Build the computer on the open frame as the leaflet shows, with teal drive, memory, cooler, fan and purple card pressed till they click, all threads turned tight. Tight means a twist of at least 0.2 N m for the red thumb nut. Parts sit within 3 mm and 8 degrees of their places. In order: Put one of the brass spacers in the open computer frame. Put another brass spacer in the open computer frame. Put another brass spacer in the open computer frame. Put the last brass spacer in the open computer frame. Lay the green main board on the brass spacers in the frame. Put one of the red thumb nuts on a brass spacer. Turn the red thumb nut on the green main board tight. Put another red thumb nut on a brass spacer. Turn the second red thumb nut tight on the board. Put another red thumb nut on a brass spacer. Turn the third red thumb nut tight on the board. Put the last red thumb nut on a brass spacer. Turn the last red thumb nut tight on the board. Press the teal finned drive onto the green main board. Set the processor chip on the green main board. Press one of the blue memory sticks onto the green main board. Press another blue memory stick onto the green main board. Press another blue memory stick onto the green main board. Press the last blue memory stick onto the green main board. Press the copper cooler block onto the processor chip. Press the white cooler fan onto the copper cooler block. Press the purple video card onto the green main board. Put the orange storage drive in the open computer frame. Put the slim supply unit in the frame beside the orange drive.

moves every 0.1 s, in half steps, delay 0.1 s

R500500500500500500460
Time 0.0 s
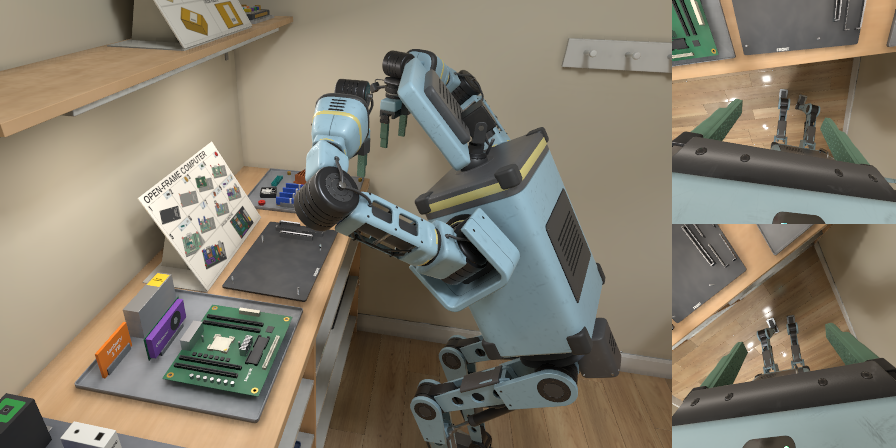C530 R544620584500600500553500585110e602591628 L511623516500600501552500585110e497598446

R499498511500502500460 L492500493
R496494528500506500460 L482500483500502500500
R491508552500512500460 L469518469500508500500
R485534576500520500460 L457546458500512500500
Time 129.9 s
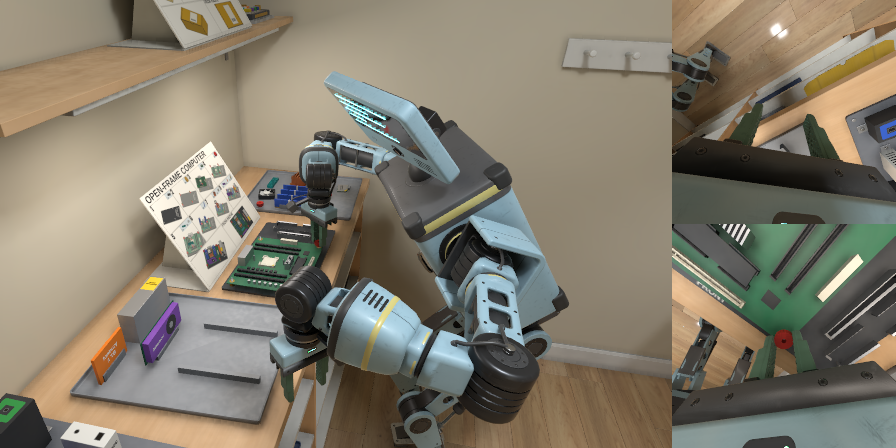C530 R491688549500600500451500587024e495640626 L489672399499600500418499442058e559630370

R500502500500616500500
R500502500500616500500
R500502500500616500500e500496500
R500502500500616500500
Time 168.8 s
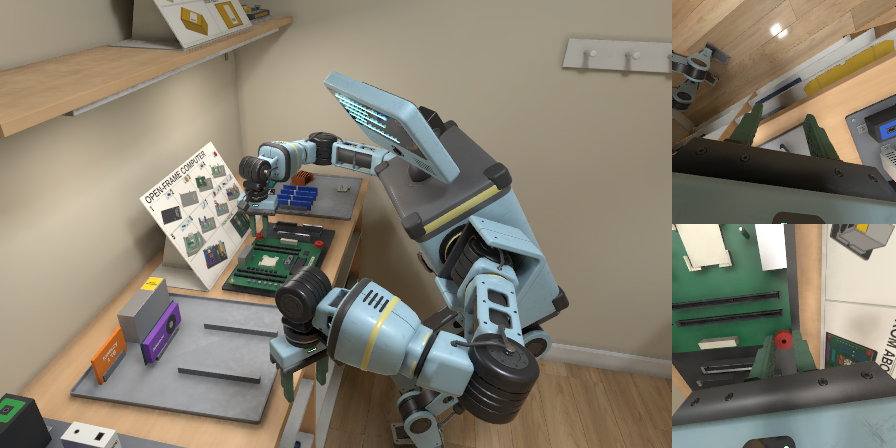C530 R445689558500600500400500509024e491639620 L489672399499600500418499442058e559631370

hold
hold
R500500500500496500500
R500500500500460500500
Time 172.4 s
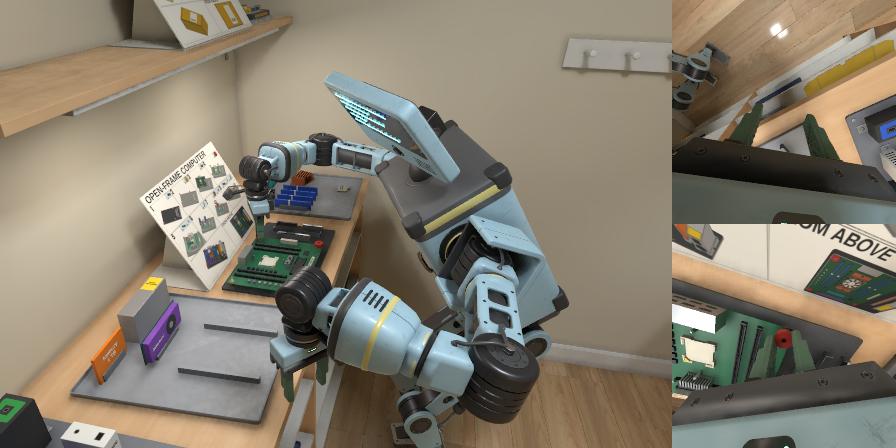C530 R445689558501600500477500597023e491640620 L489672399499600500418499442058e559630370

R499502502502616501500
R499502502500616500500
R499502502500616500500
R499502502500616500500
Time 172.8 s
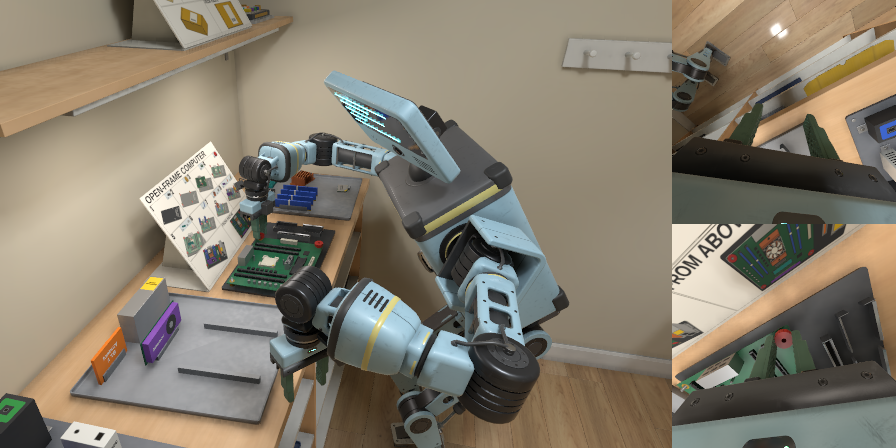C530 R445689558500600500558500581023e491640620 L489672399499600500418499442058e559630370

R499502502500616500500e500494500
R499502502501616498500
R499502502501616498500
R499502502503616499500
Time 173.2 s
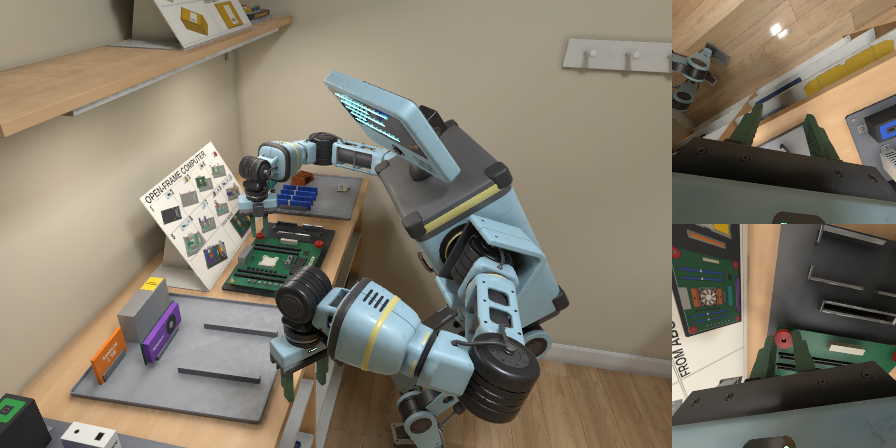C530 R445689558501600500600499509023e491639620 L489672399499600500418499442058e559630370

R501502503502616501500
R501502503500616500500
R502502501501614498500e500494500
R502502501501614498500
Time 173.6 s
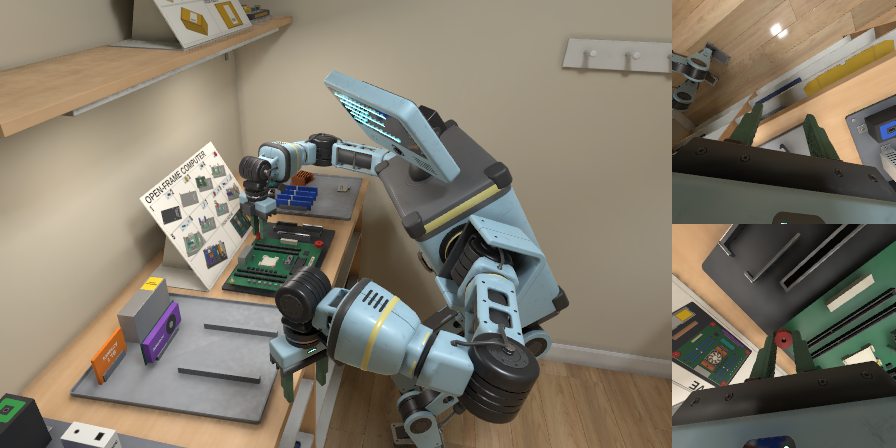C530 R445689558500600500564500423023e491640620 L489672399499600500418499442058e559630370

R500502500501616498500
R502502501501616498500
R502502501500616500500
R502502501500616500500e498496499
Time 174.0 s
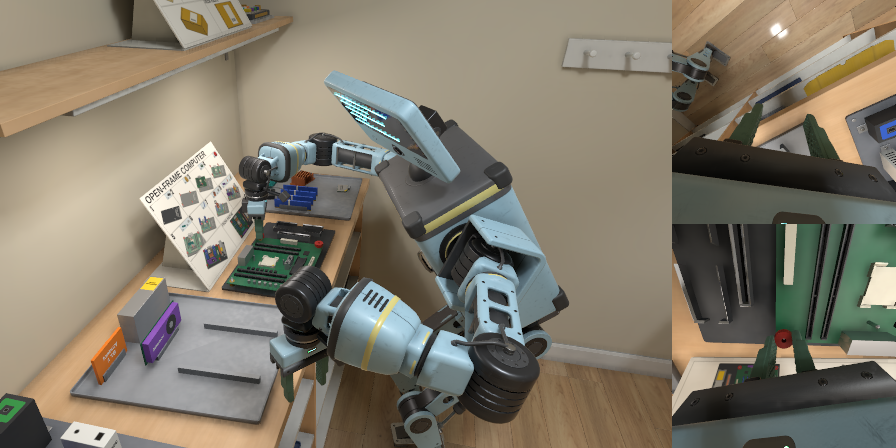C530 R445689558500600500484500401023e491640620 L489672399499600500418499442058e559630370

R500502500500616500500
R500502500500614500500
R500502500500616500500
R500502500500616500500
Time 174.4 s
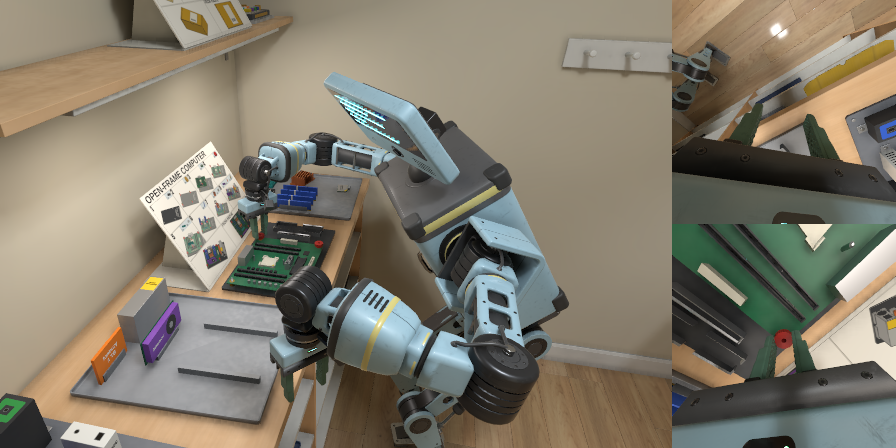C530 R445689558500600500421500438023e491640620 L489671399499600500418499442058e559631370

R500502500498616499500e500496500
R500502500498594499500
R500502500500550500500
hold
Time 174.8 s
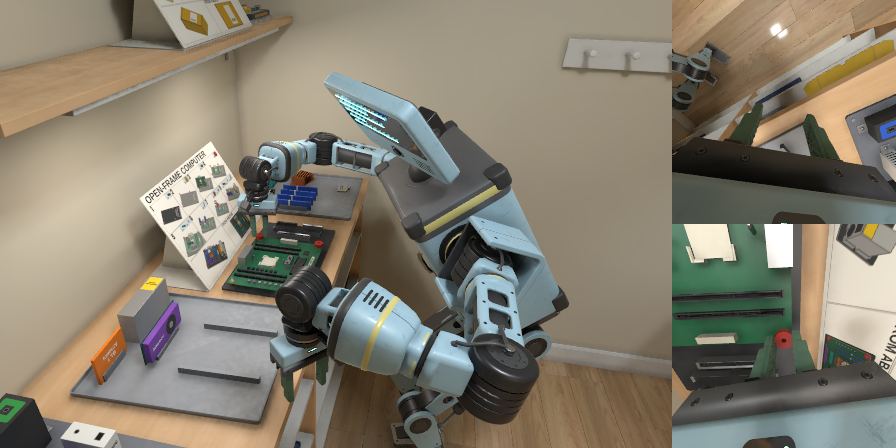C530 R445689558500600500400500509023e491639621 L489672399499600500418499442058e559631370

hold
R500502500500500500511
hold
hold
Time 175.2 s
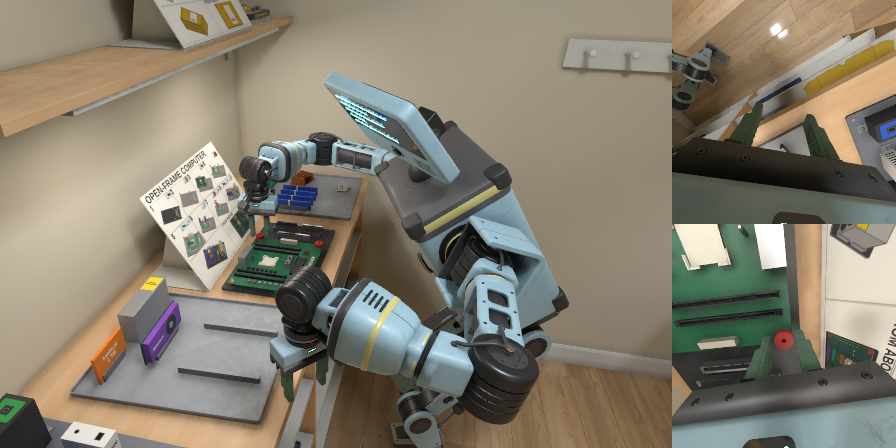C530 R445689558500600500400500510034e491639620 L489672399499600500418499442058e559631370

R500498500500498500500
R500498500500494500500
R500498500500456500500
R500500500500412500500
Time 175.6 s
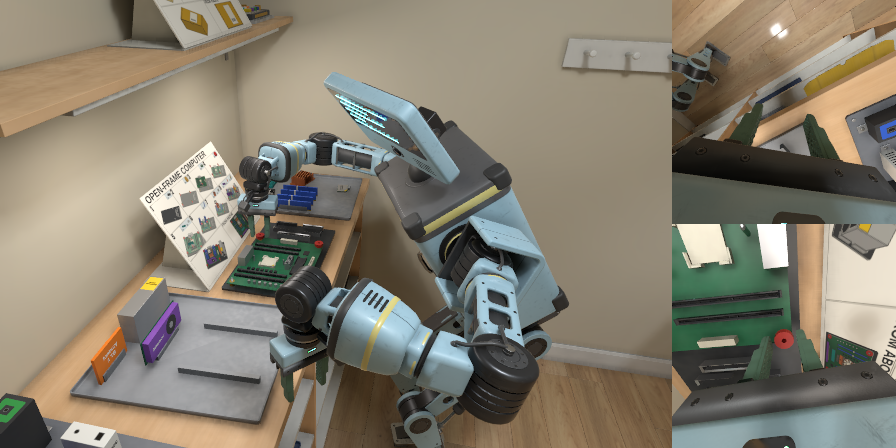C530 R445689558500600500400500504034e491639621 L489672399499600500418499442058e559631370

R500500500500390500500
R500500500500386500500
R500500500500384500500e500496500
R500500500500384500500
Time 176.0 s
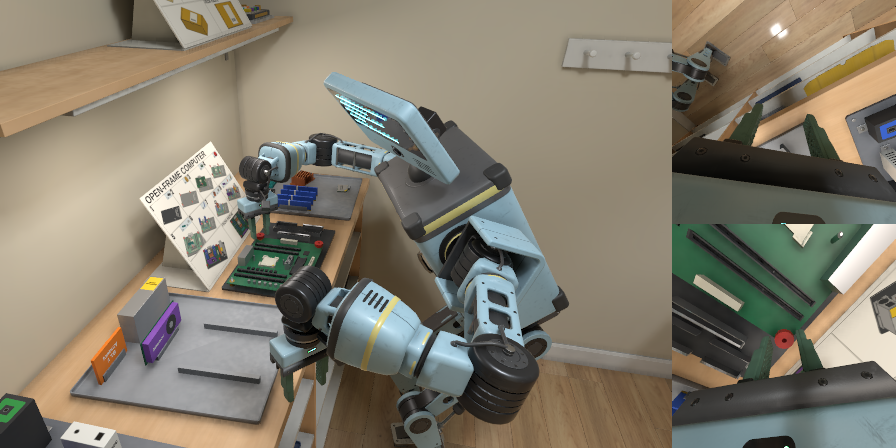C530 R445689558500600500428500431034e491640620 L489672399499600500418499442058e559631370

R500500500500386500500
R500502500500386500500
R500500500500384500500e500496500
R500500500500384500500
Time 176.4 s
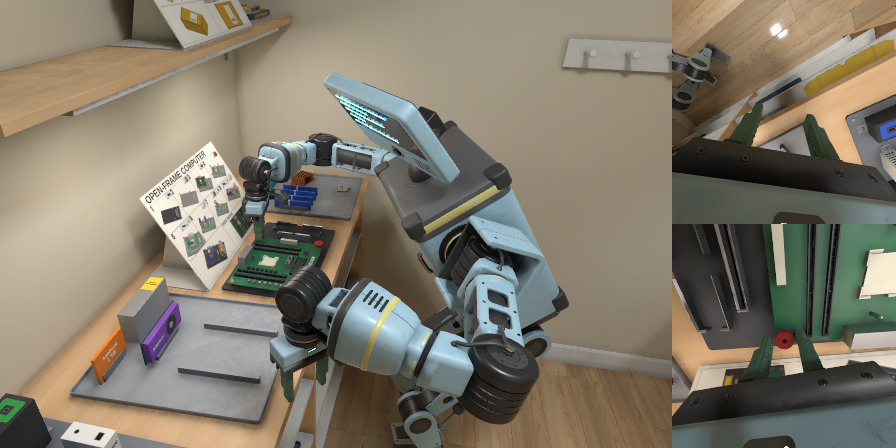C530 R445689558500600500505500400034e491640620 L489672399499600500418499442058e559631370

R500500500500386500500
R500500500500386500500
R500500500500384500500
R500500500500384500500e500496500
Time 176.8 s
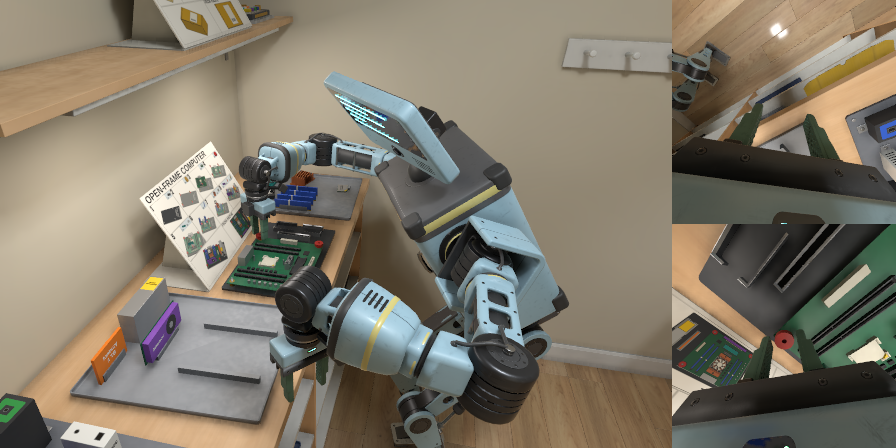C530 R445689558500600500585500447034e491640620 L489672399499600500418499442058e559631370

R500500500498384499500
R500498500498386499500
R500502500500386500500
R500500500500384500500e500496500
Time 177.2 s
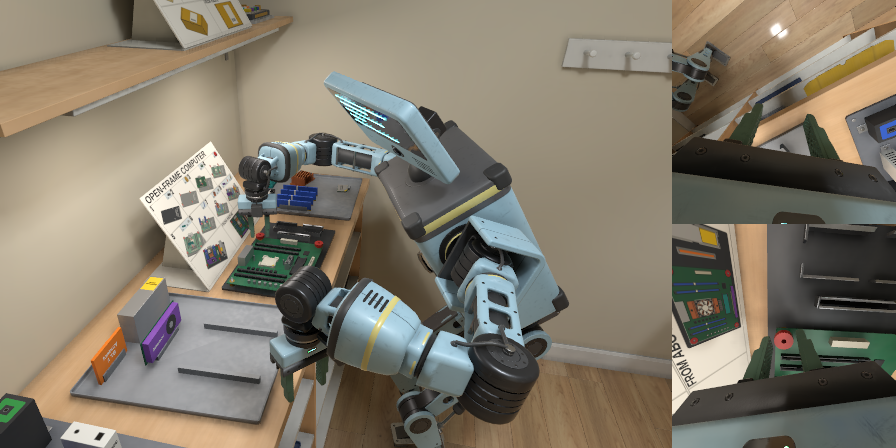C530 R445689558501600500598499519034e491640620 L489672399499600500418499442058e559631370

R500500500500384500500
R500498500499386502500
R500500500500384500500
R500500500500384500500
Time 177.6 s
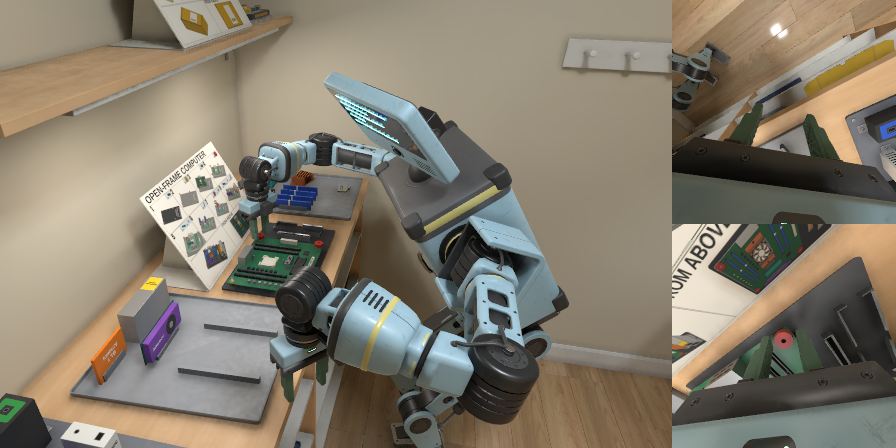C530 R445689558500600500541500591034e491640620 L489672399499600500418499442058e559631370

R500500500500386500500e500496500
R500500500500386500500
R500500500500386500466
R500502500500418500500
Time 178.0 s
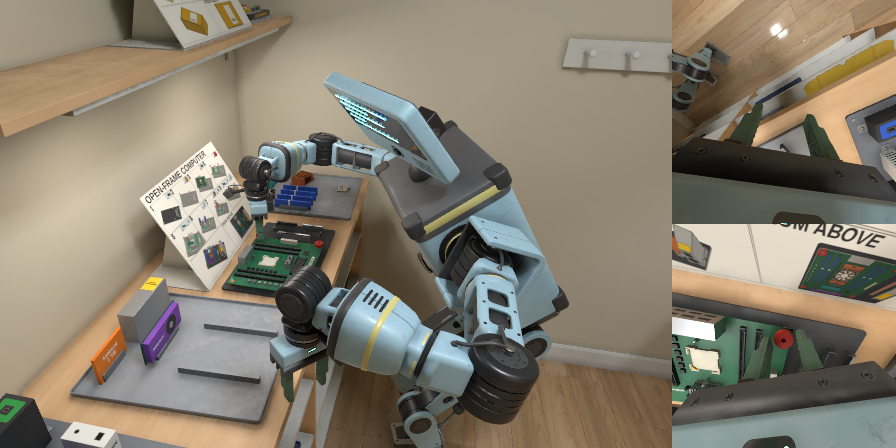C530 R445689558500600500458500591027e491640620 L489672399499600500418499442058e559631370

R500500500500464500500
hold
R499500502500502500500
R499500502500536500500
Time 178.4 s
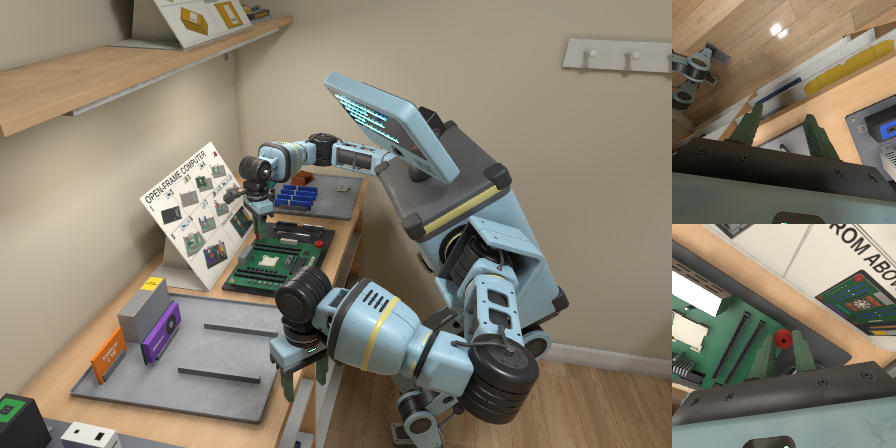C530 R445689558500600500444500583024e491640620 L489672399499600500418499442058e559631370

R499500502500580500500e500494500
R499500502500608500500
R499500502500616500500
R499500502500616500500
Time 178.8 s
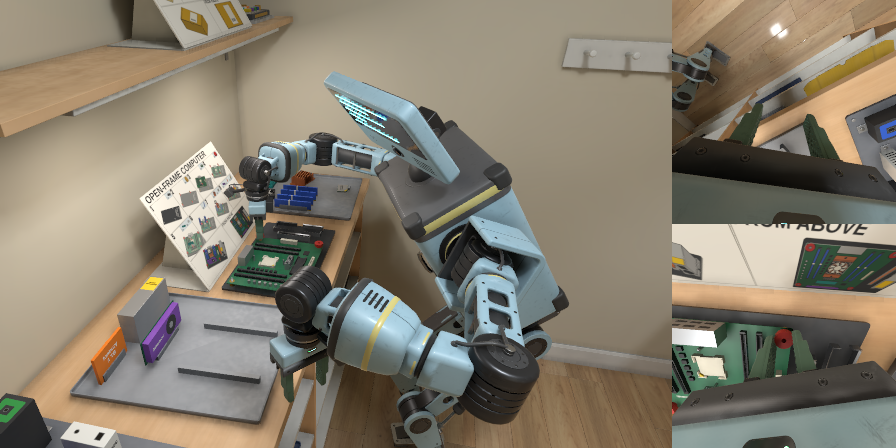C530 R445689558500600500510500599024e491640620 L489672399499600500418499442058e559631370

R499500502500618500500
R499500502500618500500e500496500
R499500502500618500500
R499500502500618500500
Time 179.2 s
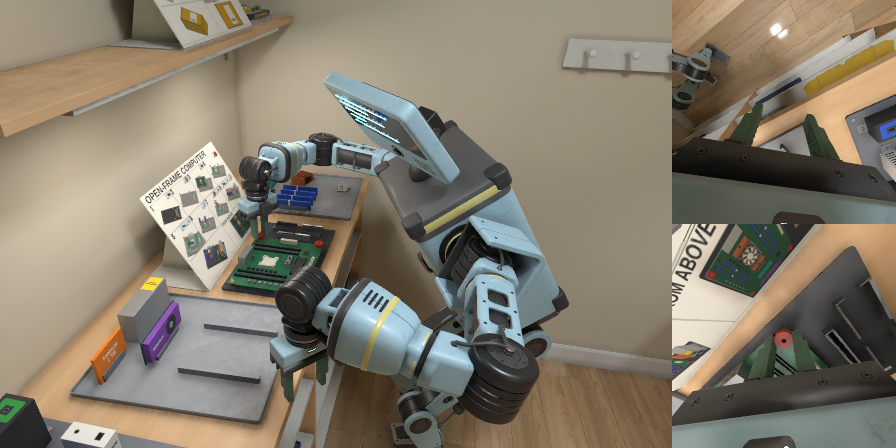C530 R445689558500600500582500557024e491640620 L489672399499600500418499442058e559631370

R499500502501616498500
R499500502501616498500e500496500
R499500502500616500500
R499500502500618500500
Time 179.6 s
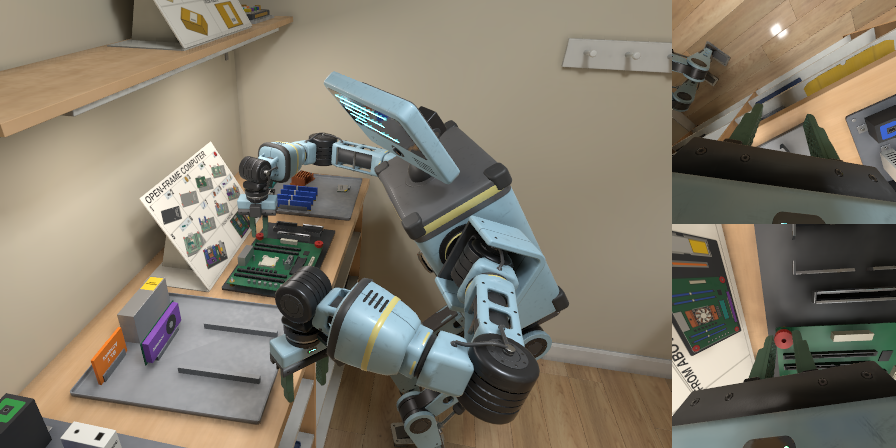C530 R445689558500600500599500486024e491640620 L489672399499600500418499442058e559631370

R501500503501618498500
R501500503501616498500
R500500500500616500500e500496500
R500500500500616500500
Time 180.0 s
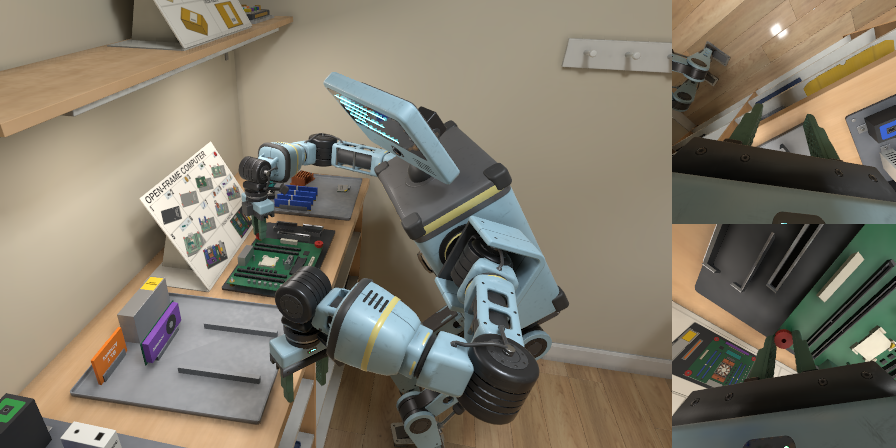C530 R445689558500600500554500416024e491640620 L489672399499600500418499442058e559631370

R500500500500616500500
R502500501500614500500
R502500501500616500500
R500500500500616500500e500496500
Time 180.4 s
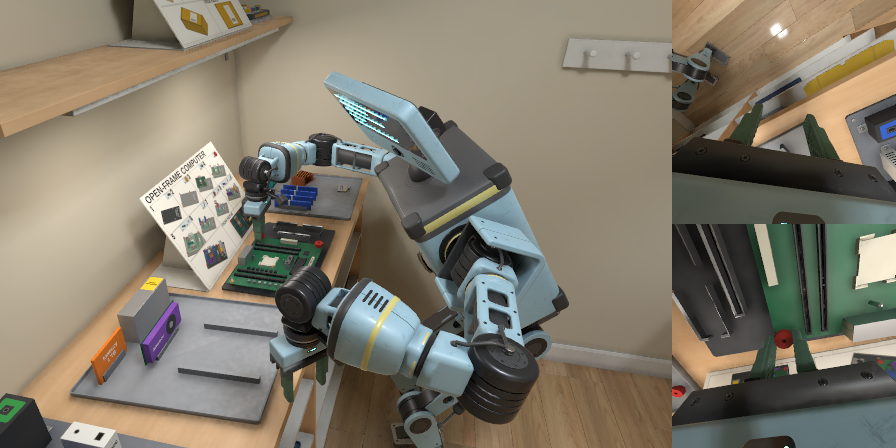C530 R445689558500600500462500408024e491640620 L488672399499600500418499442058e559631370

R500500500500616500500
R500500500500616500500
R500500500500616500500
R500500500500616500500e500496500
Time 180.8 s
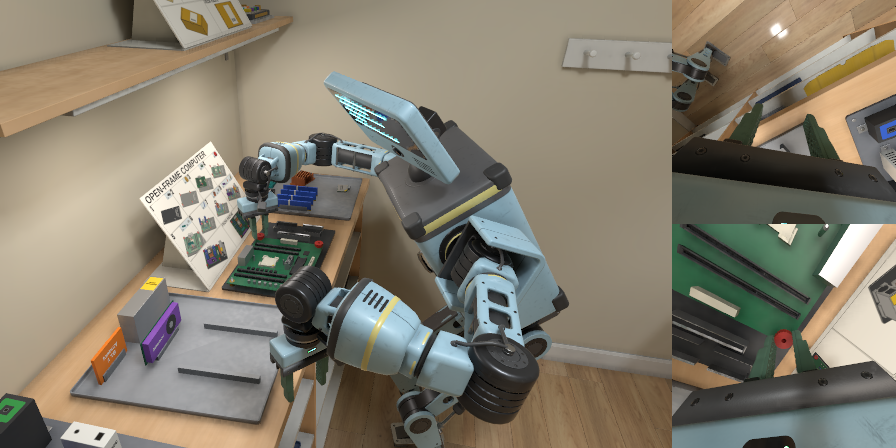C530 R445689558500600500405500469024e491640620 L489672399499600500418499442058e559631370

R500500500500588500500
R500500500500544500500
R500500500500512500500
hold
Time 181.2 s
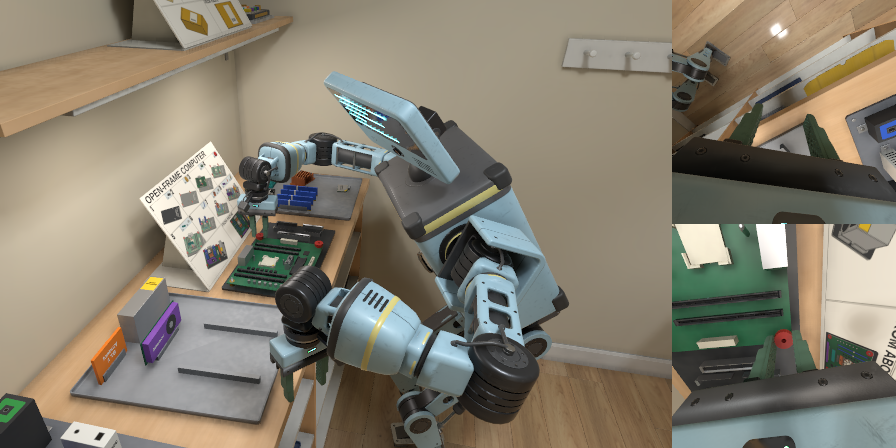C530 R445689558500600500400500509024e491640620 L489672399499600500418499442058e559631370

hold
R500500500500500500510
hold
hold
hold
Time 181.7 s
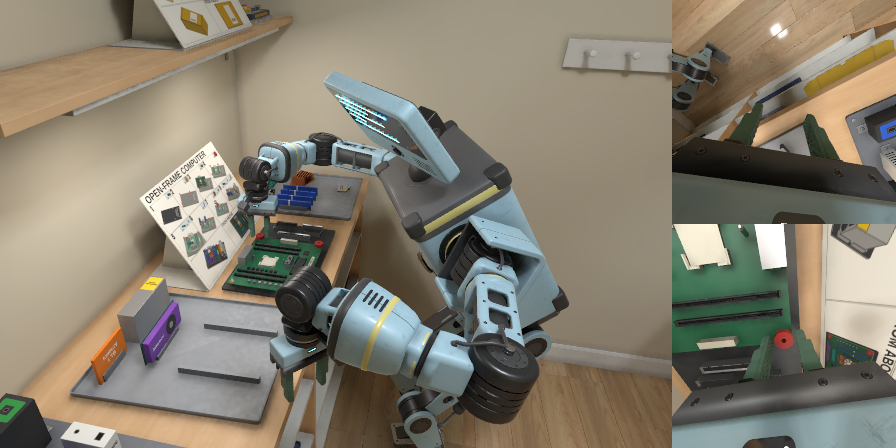C530 R445689558500600500400500509034e491640620 L489672399499600500418499442058e559631370

R500500500500474500500
R500500500500428500500
R500500500500396500500
R500500500500386500500
